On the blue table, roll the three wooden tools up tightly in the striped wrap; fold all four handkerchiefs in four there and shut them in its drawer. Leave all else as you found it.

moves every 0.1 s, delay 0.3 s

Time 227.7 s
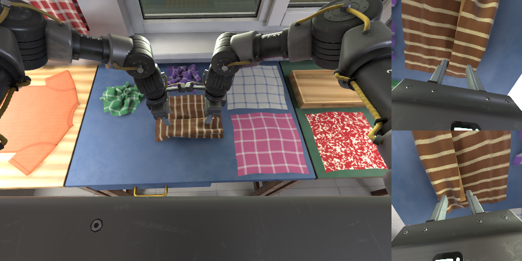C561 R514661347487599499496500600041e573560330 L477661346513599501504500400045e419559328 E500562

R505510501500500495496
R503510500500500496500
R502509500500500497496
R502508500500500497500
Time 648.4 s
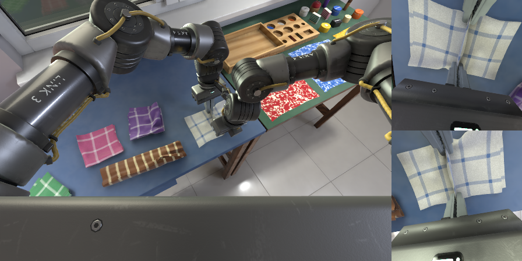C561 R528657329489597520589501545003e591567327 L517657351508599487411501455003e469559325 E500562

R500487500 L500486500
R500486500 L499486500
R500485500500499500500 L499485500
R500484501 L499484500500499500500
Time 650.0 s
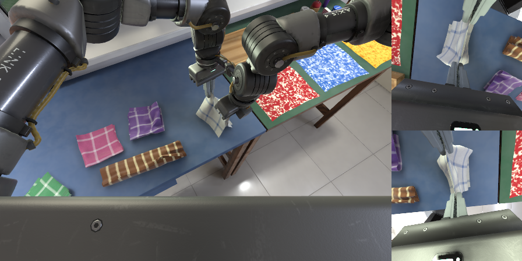C561 R528633332487597519584501555003e593545328 L516633352509599487416501445003e461543328 E500562

R501493517501484499500 L492493506501484499500
R500493519501481499500 L492493506501482499500
R500494520502480499500e505493498 L491494507501480499500
R501494521502480499500 L491495508502480499500
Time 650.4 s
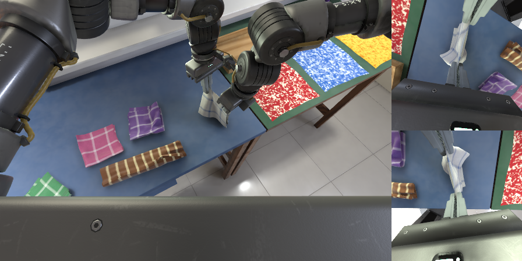C561 R529630336485597517574499567003e596543327 L513630354512599490426502433003e456542329 E500562

R501495522502481499500 L490496508502480499500
R501496522502481499500 L491496509501481499500
R500497523502481499500 L492496509501481499500
R501498523502482499500 L493497510502483499500
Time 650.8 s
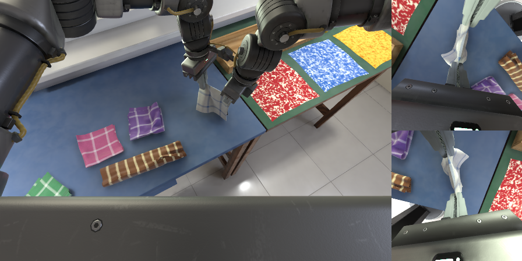C561 R529628344482597515554497584003e598541326 L510628357515599496446504416003e449542330 E500562

R501498523502484499500 L493499511502484499500
R501499523502486499500 L495500512502485499500
R501500524503487499500 L496500513503487499500
R501500526503487500500 L498500515503487500500
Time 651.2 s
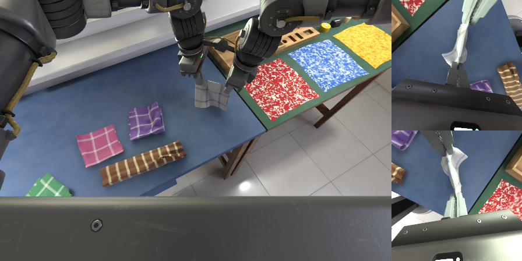C561 R529627353480597513531494595003e598540326 L507627361517599502469507405003e444543331 E500562

R500500527503488500500 L498500516503488500500
R501500525503489499500 L499500515503489500500
R501501522503490499500e488497503 L500500514503490500500
R500500516502492500500 L500500511502492500500
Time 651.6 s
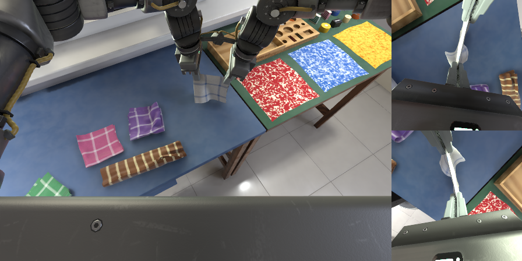C561 R530626363478597512512491599003e596540327 L505626366517598508488511401003e442545331 E500562

R500500511502495500500 L500501507502494500500
R501501505502497500500 L500502502
R500503500502499500500 L500502499502499500500
R500503497 L500503498
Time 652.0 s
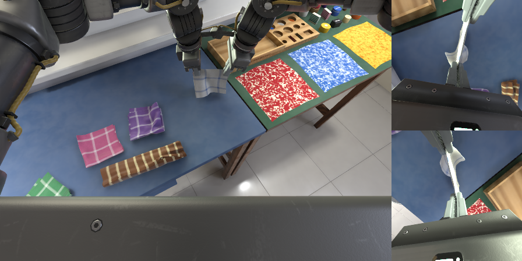C561 R530627371477597512498488599003e592539328 L505627371516598514501514401003e444545331 E500562

R500503497 L500503497
R500502498 L500502498
hold
hold
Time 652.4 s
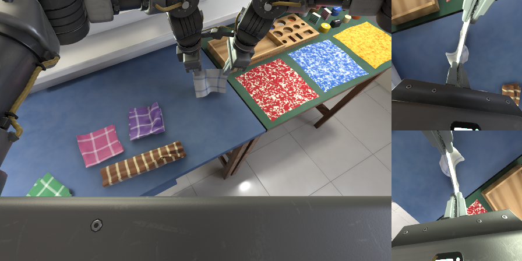C561 R530628372477596513496485599003e592540328 L505628372515597516504516401003e444546331 E500562

hold
hold
hold
hold
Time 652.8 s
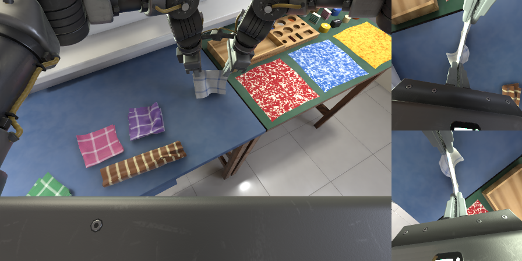C561 R530629372477596513496485599003e592541328 L505628371515597516504516401003e444547331 E500562

hold
hold
hold
hold
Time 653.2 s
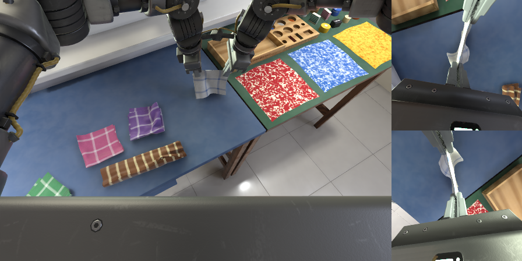C561 R530629372477596513496485599003e592540328 L505628371515597516504516401003e444547331 E500562

hold
hold
hold
hold
R500502497501500500500 L500502497501500500500
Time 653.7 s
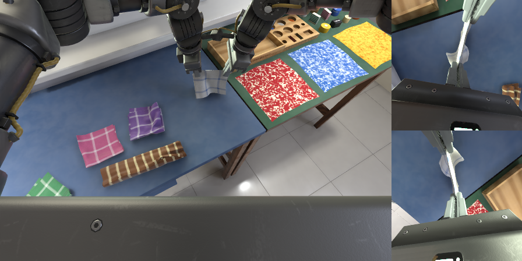C561 R530629372477596513496485599003e592540328 L505628371515597516504516401003e444547331 E500562

R500504494 L500505494
R501506491502500500500e503501499 L500507491502500500500e495501500
R500506491e504504499 L500507491
R500507490502500500500e505505499 L500506490502500500500
R500507489502500500500 L500506489502499500500
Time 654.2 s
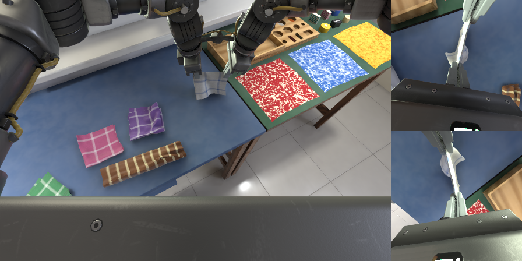C561 R530630370477596514496485599003e593541327 L505630370515597517504517401003e443547331 E500562

R500506488 L500506488502500500500
R501506488502500500500 L500506488502500500500
R500505487502500500500 L500505488502500500500
R500505486503499500500 L500505486502500500500
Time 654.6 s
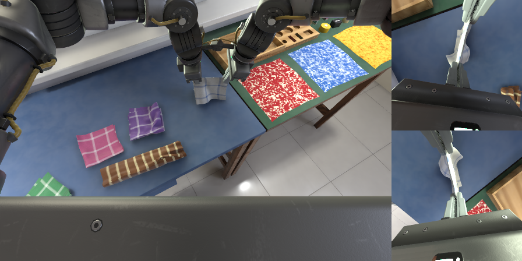C561 R530632366477596517496482598003e595542327 L505632366515597520504520402003e441548331 E500562

R500505486503500500500 L500505486503500500500
R501506485503500500500 L500506485503500500500
R501507485503500500500 L500508485503500500500
R500509485503500500500 L500509485503500500500
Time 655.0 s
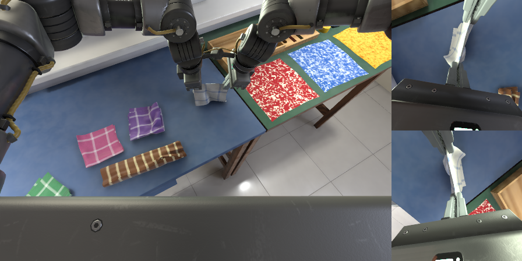C561 R530634361477595520495478598003e598544326 L505634361515596523504523403003e439550331 E500562

R500511484503500500500 L500511484503500500500
R500513484503500500500 L500512484503500500500
R501513484503500500500 L500513483503500500500
R501514484504500500500e501508499 L500513483504500500500
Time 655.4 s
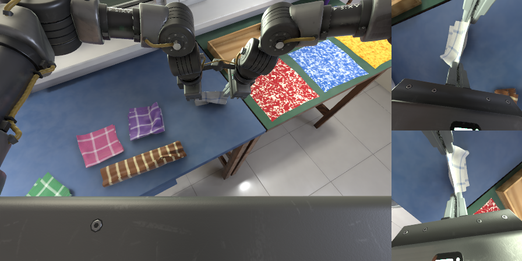C561 R530638355477594524496474597003e600546326 L506638355515595527504527404003e438552331 E500562

R501514483504500500500e502509500 L500514484504500500500
R500514484505500500500 L500515484504500501500
R500514484505500500500 L500514485505500501500
R500514485505500500500 L500514485505500500500
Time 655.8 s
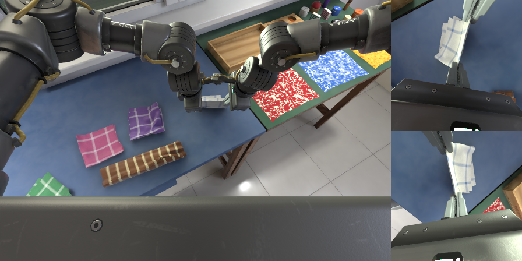C561 R530643349477593529496470595003e601550325 L506642348516593532504532405003e438556331 E500562

R500513485505500500500 L500514485505500500500
R500513486505500500500 L500513486505500500500
R500512487505500500500 L500511487505500500500
R501511487504500500500 L500510487505500500500
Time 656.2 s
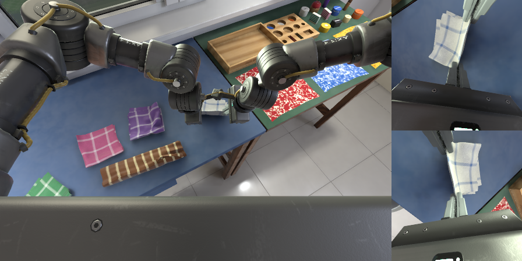C561 R530648343477591535496463593003e601555325 L506648343515591538504538407003e440561330 E500562

R501509488504500500500 L500509488504500500500e511506498
R500508489504500500500 L500509489504500501500
R500507491503500500500 L500507491
R500506493502500500500 L500506493502500500500
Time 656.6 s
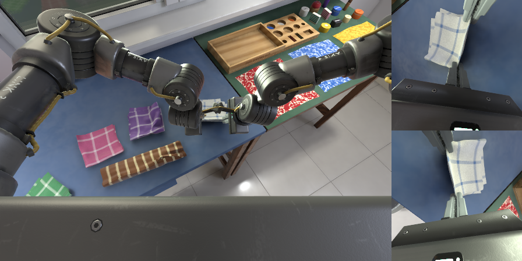C561 R530653338477589540496458591003e601561324 L506653337515589544504544410003e443566329 E500562

R500503496 L500503496
R500501499501500500500 L500501498501500500500
R500500500
L500500500
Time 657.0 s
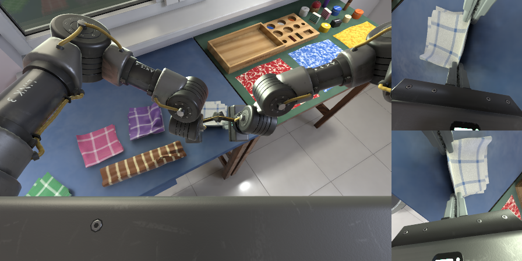C561 R530655334477587544496454589003e601565324 L506655334515587547504547412003e447568329 E500562

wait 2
R500499500500500500505 L499500500500500500505
R500499499500500500510 L499499499500500500510
R500499499
R500498499500500500511 L500498499500500500515
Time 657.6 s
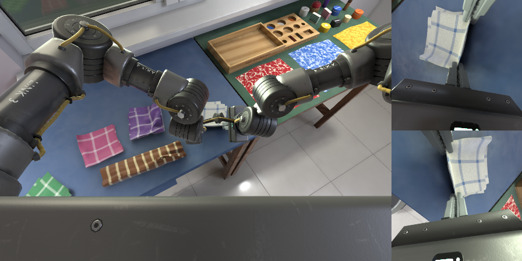C561 R530655334477587544496454589003e601566324 L506655334515587548504548412003e448568329 E500562

R500497499 L501498499e503495501
R500497498 L501496498e506491501
R500494495499500500500 L500494496499500500500e507485502
R500490493498500500500 L500490493498500500500e507483502
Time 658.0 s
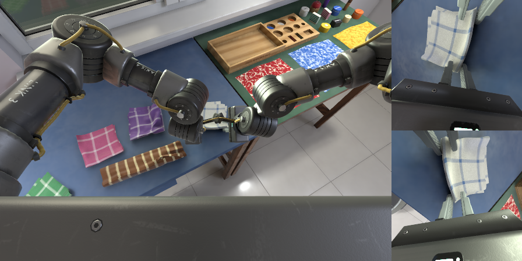C561 R530655334477587544496454589019e601566324 L506655334515587548504548412020e448568329 E500562

R500486491497500500500 L500486490497500500500e509475503
R500484489496500500503 L500484488496500500500e510472502
R499484489496500500500 L500484489496500500500e508474501
R500486490496500499504 L498487491496500500504
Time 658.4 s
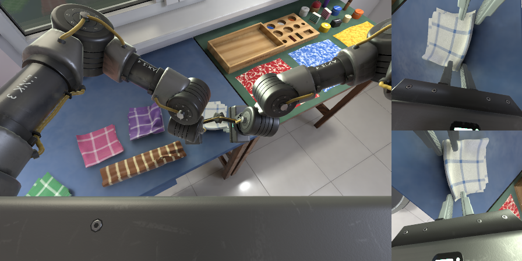C561 R530653332477587543496455589019e600563324 L506653332515587547504547412020e450563329 E500562

R503489495496500499500 L490489495495500500500
R506490499495501498500 L479489500494500500506
R509490502494502498500 L470489502494501501500
R510487502493502498504 L465488502493501501500
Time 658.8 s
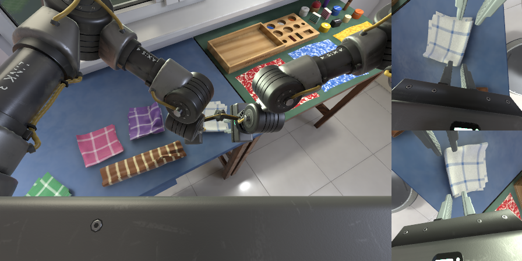C561 R530647328477589539496459591023e598556326 L506647328515589542504542409020e452553330 E500562

R512486502492502498500e510476496 L462486502492501501500
R513485502492502498500e510476496 L461485503491501500504
R513485502492502497500e510478495 L460485503491502500500
R512486501492502497504 L460486502491501501500
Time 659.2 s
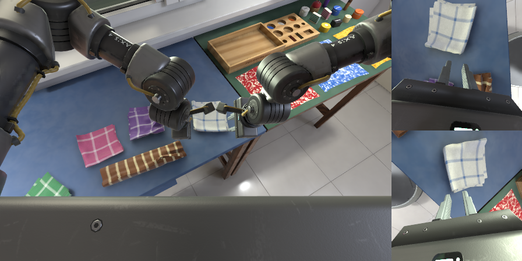C561 R534642328479592532497466594027e600550326 L495642328515593535503535406026e439549331 E500562

R511487501492502497500 L463486502492501501500
R510487502493502498500 L468487502493501501504e462486488
R509490501494501499500 L474490501494501501500e468489489
R507492501496501499500 L480493501495500501500e479491492
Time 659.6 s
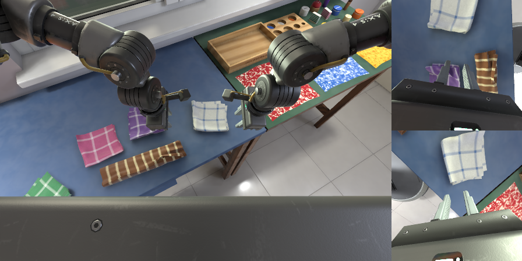C561 R539636329483596522498477597031e604541324 L480636329515596523501523403030e417543328 E500562

L488496501497500500500
R502498501499500500503 L495498501
hold
R500500500500500500500
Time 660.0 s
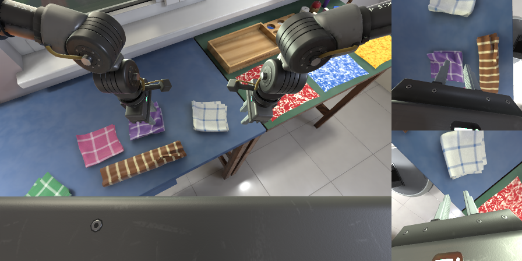C561 R542632330485598515500485599031e607537322 L469632330514598515500515401034e404539324 E500562

hold
hold
hold
B497500503
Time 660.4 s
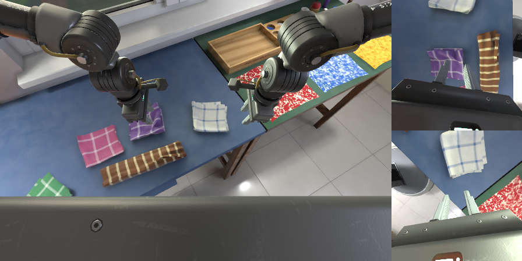C561 R543633330486598514500486599034e607537322 L467633330514598514500514401034e402540323 E500562

B489500513
B477499529
B464499545
R497497496 L497498495 B453498558
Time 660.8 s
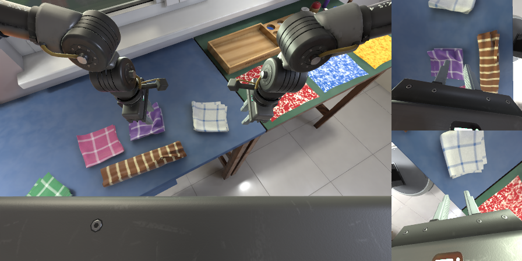C561 R542633329486598514500486599034e607537322 L467633330514598514500514401034e402539323 E500562

L497498496 B445497567
B440496575
R500500500 B438496576
B438496575
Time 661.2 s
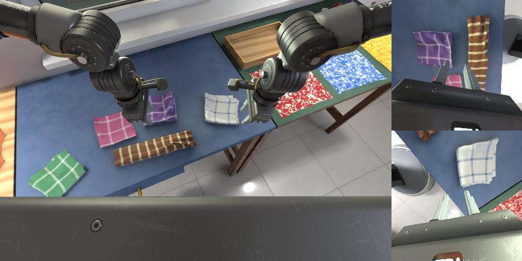C561 R542633329486598514500486599034e607537321 L467633329514598513500513401034e402539322 E500562

B441496571
B447497564
B456497553
R502501501 B468498539
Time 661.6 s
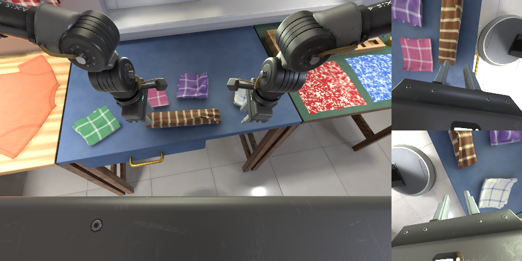C561 R542633330486598514500486599034e607537322 L467633330514598514500514401034e402540323 E500562

R502501502 L502501502 B480499523
R503501503
L503501503
R502501501
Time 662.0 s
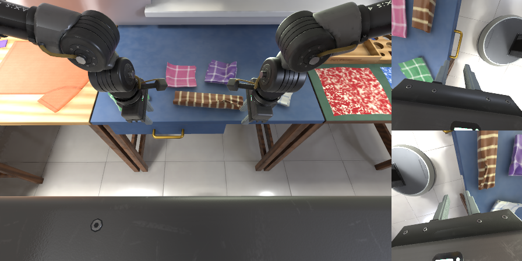C561 R542632330486598514500485599034e607537324 L467632330514598514500514401034e402540324 E500562

hold
L499500499
hold
hold
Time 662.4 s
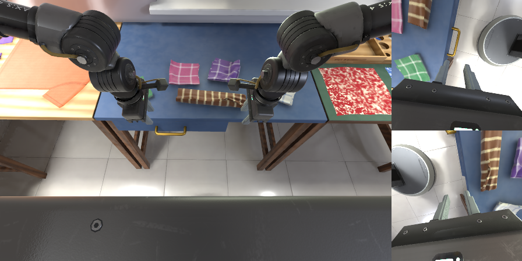C561 R542633330486598514500486599034e606537322 L467633330514598514500514401034e402539323 E500562

hold
L502508499503500500500
L504517497506500499497
L505524495508501499500
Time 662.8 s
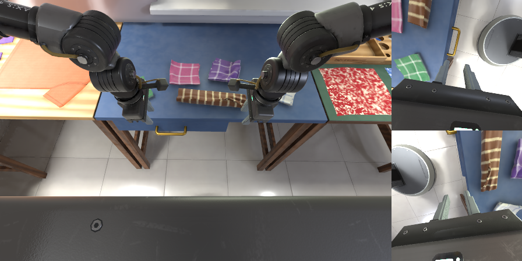C561 R543633330486598514500486599034e607537322 L468633330514598514500514401034e402540323 E500562

L506527495509501499500
L507530494510501499500
L508531494510500499500
L507530495510500499500
